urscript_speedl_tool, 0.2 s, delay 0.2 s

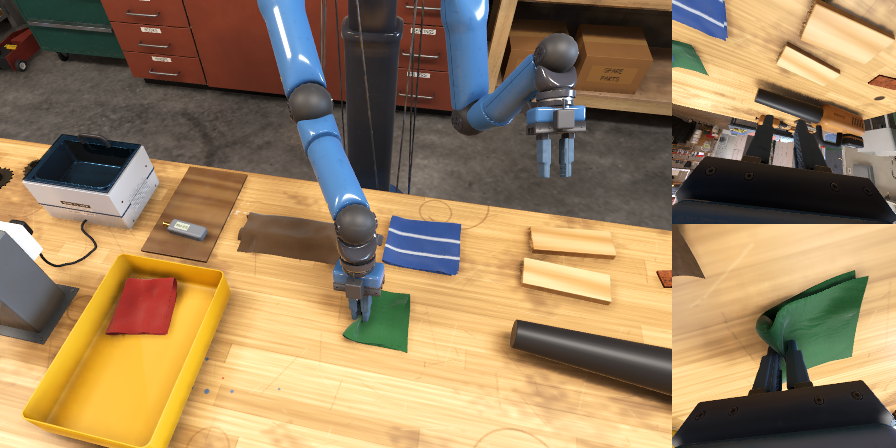R 15 901 482, 3 95 -30, 96 -11 -25, 13. L 401 685 665, 1 71 -71, 100 0 2, 30. Camera 1799, -3 78 62, 100 4 0

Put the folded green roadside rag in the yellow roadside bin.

speedl(in_tool([0.004, 0.002, -0.001, 0.00, 0.00, 0.00]), a=5) # right
rq_move(237) # right
speedl(in_tool([0.000, 0.000, 0.000, 0.00, 0.00, 0.00]), a=5) # left
rq_move(173) # left
